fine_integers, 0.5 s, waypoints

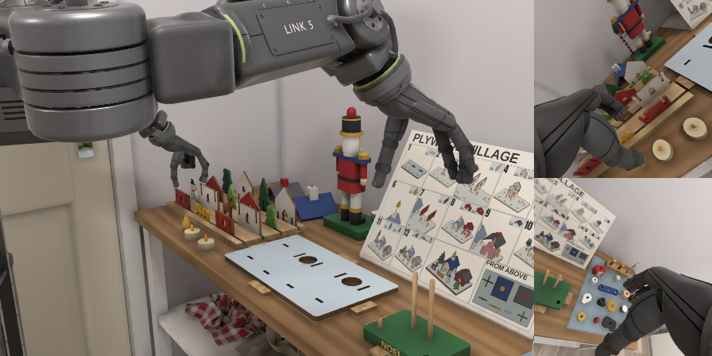R 509 -341 1090, 0 0 -100, 100 0 0, 81, tips 13 -10 103, 18 89 104, 3 90 105, -11 90 102, -24 88 86. L 285 387 908, 0 0 -100, -94 -34 0, 56, tips 13 -5 105, 20 -74 106, 5 -74 105, -8 -34 55, -17 -33 50. Base. Camera 203 -954 1280, 19 94 -27, 98 -21 -4
50902,-34123,109034,-22196,-22202,-3,8060,1255,-1037,10329,1774,8899,10427,332,8962,10528,-1054,8990,10218,-2365,8785,8576,28514,38739,90822,25748,-17996,79,5601,1281,-516,10452,1959,-7381,10550,534,-7373,10526,-824,-3392,5537,-1745,-3304,4964,0,0,0

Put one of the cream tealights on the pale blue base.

50101,-39686,112067,-22202,-22194,25,8060,1252,-1034,10329,1776,8898,10428,330,8961,10529,-1056,8989,10218,-2366,8784,8577,28362,38730,82637,25770,-17986,61,5652,1289,-454,10449,1958,-7417,10549,533,-7459,10527,-828,-3422,5565,-1719,-3304,4946,-4,-5,-3
